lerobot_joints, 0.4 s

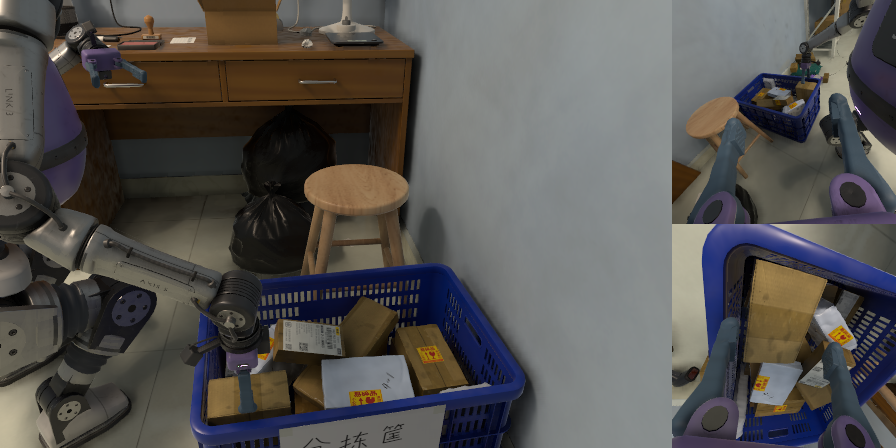R joints -33 30 37 67 61 -66 -14, 110 -620 345, 14 17 -98, 65 73 22, 100. L joints 8 19 -17 122 89 -82 129, 335 35 736, -14 -95 -28, -99 13 4, 100. Torso joints 13. Camera -276 -1123 998, 69 54 -49, 62 -78 1
{"right_j1.pos": -33.1, "right_j2.pos": 29.6, "right_j3.pos": 37.2, "right_j4.pos": 67.3, "right_j5.pos": 61.3, "right_j6.pos": -65.8, "right_j7.pos": -13.8, "right_grip.pos": 100, "left_j1.pos": 8.2, "left_j2.pos": 19.1, "left_j3.pos": -17.4, "left_j4.pos": 121.7, "left_j5.pos": 89.4, "left_j6.pos": -82.0, "left_j7.pos": 129.0, "left_grip.pos": 100, "t1.pos": 13.4}

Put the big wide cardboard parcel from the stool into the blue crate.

{"right_j1.pos": -41.8, "right_j2.pos": 30.2, "right_j3.pos": 43.5, "right_j4.pos": 81.2, "right_j5.pos": 63.9, "right_j6.pos": -72.9, "right_j7.pos": -7.4, "right_grip.pos": 100, "left_j1.pos": 8.3, "left_j2.pos": 19.1, "left_j3.pos": -17.4, "left_j4.pos": 121.7, "left_j5.pos": 89.4, "left_j6.pos": -82.0, "left_j7.pos": 129.1, "left_grip.pos": 100, "t1.pos": 13.4}
